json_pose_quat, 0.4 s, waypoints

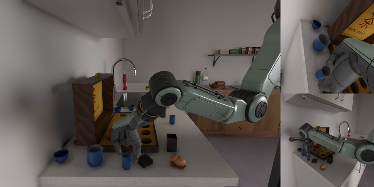R 686 168 51, -1 0 -100, 79 -61 -1, 30, tips 19 22 149, 20 89 150, 8 52 90, -14 48 79. Base. Camera 628 582 354, 3 -97 -23, -100 -3 0
{"arm": {"position": [0.686, 0.168, 0.051], "rotation": [0.002, -0.897, -0.442, 0.002], "gripper": 0.030, "thumb": [0.019, 0.022, 0.149], "index": [0.020, 0.089, 0.150], "middle": [0.008, 0.052, 0.090], "ring": [-0.014, 0.048, 0.079]}, "base": [0.000, 0.000, 0.000]}

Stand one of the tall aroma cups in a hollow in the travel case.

{"arm": {"position": [0.686, 0.168, 0.046], "rotation": [0.001, -0.897, -0.442, 0.001], "gripper": 0.028, "thumb": [0.019, 0.024, 0.149], "index": [0.020, 0.087, 0.150]}}
